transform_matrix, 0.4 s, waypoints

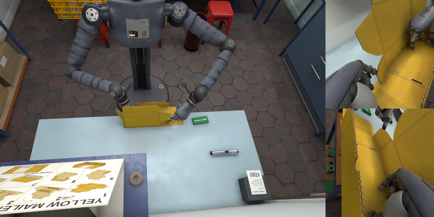R 503 -56 18, 10 -8 -99, 64 77 1, 30, tips 14 16 124, 15 78 125, 6 43 74, -10 41 66, -22 39 60. L 514 185 48, -13 -36 -92, -81 57 -11, 70, tips 15 12 123, 15 -102 125, 6 -43 74, -10 -40 67, -21 -39 60. Base. Camera 985 15 1071, -45 9 -89, 9 99 6
right matrix: -0.760 0.642 0.103 0.503 0.637 0.767 -0.078 -0.056 -0.129 0.006 -0.992 0.018; gripper: 0.030; thumb: 0.014 0.016 0.124; index: 0.015 0.078 0.125; middle: 0.006 0.043 0.074; ring: -0.010 0.041 0.066; little: -0.022 0.039 0.060
left matrix: -0.566 -0.814 -0.126 0.514 -0.738 0.569 -0.362 0.185 0.367 -0.112 -0.924 0.048; gripper: 0.070; thumb: 0.015 0.012 0.123; index: 0.015 -0.102 0.125; middle: 0.006 -0.043 0.074; ring: -0.010 -0.040 0.067; little: -0.021 -0.039 0.060
base: 0.000 0.000 0.000

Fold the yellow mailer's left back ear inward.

right matrix: -0.758 0.645 0.094 0.502 0.641 0.764 -0.078 -0.057 -0.122 0.001 -0.993 0.004; gripper: 0.028; thumb: 0.022 0.019 0.124; index: 0.014 0.081 0.126; ring: -0.010 0.041 0.065; little: -0.021 0.039 0.060
left matrix: -0.514 -0.857 -0.040 0.477 -0.829 0.508 -0.233 0.154 0.220 -0.086 -0.972 0.051; gripper: 0.073; thumb: 0.015 0.013 0.123; index: 0.016 -0.108 0.122; ring: -0.010 -0.040 0.066
